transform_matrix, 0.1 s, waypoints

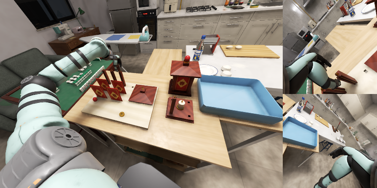R 379 -321 359, 0 0 -100, 92 -40 0, 81, tips 13 -10 103, 18 89 104, 3 90 105. L 546 514 189, 0 0 -100, -96 -27 0, 29, tips 13 -11 104, 13 -68 105, 5 -36 62. Base. Head 33 38. Camera 165 47 527, 53 43 -73, 53 -84 -10
right matrix: 0.401 0.916 -0.003 0.379 0.916 -0.401 -0.001 -0.321 -0.002 -0.003 -1.000 0.359; gripper: 0.081; thumb: 0.013 -0.010 0.103; index: 0.018 0.089 0.104; middle: 0.003 0.090 0.105
left matrix: 0.274 -0.962 0.000 0.546 -0.962 -0.274 0.001 0.514 -0.001 0.000 -1.000 0.189; gripper: 0.029; thumb: 0.013 -0.011 0.104; index: 0.013 -0.068 0.105; middle: 0.005 -0.036 0.062
base: 0.000 0.000 0.000
head: 0.573 0.663

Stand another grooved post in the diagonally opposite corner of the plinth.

right matrix: 0.396 0.918 -0.003 0.379 0.918 -0.396 -0.001 -0.321 -0.002 -0.002 -1.000 0.359
left matrix: 0.276 -0.961 0.001 0.545 -0.961 -0.276 0.006 0.513 -0.006 -0.003 -1.000 0.171; gripper: 0.021; thumb: 0.013 -0.016 0.104; index: 0.013 -0.063 0.105; middle: 0.005 -0.036 0.063
head: 0.571 0.661
